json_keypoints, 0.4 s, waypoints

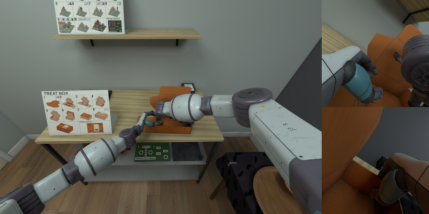R 716 -206 45, 1 -38 -93, 1 -93 38, 0, tips 22 46 152, 24 75 154, 9 57 77. L 734 8 83, 32 -89 -31, -95 -29 -14, 40, tips 24 -30 153, 30 -90 155, 6 -91 154. Base. Camera 123 0 707, 76 -1 -64, -1 -100 0
{"right": {"points": [714.2, -161.1, 155.8, 715.6, -197.2, 40.9, 715.8, -215.7, 48.5], "thumb": [21.5, 46.2, 151.6], "index": [24.0, 74.7, 154.3], "middle": [9.0, 56.8, 76.7]}, "left": {"points": [695.6, 115.7, 121.0, 705.7, -0.4, 79.2, 762.9, 17.3, 87.8], "thumb": [23.7, -29.6, 152.8], "index": [29.8, -90.2, 154.7], "middle": [6.3, -90.7, 153.8]}, "base": [0.0, 0.0, 0.000]}

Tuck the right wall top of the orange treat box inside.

{"right": {"points": [716.6, -156.1, 135.4, 717.5, -197.4, 22.2, 717.9, -215.5, 30.6], "thumb": [21.5, 43.2, 151.6], "index": [24.0, 71.3, 153.1], "middle": [9.0, 55.1, 82.2]}, "left": {"points": [698.3, 115.1, 115.3, 704.9, -1.9, 72.8, 768.7, 17.8, 82.0], "thumb": [21.7, -24.4, 153.0], "index": [29.8, -92.2, 154.7], "middle": [5.5, -92.0, 154.3]}}
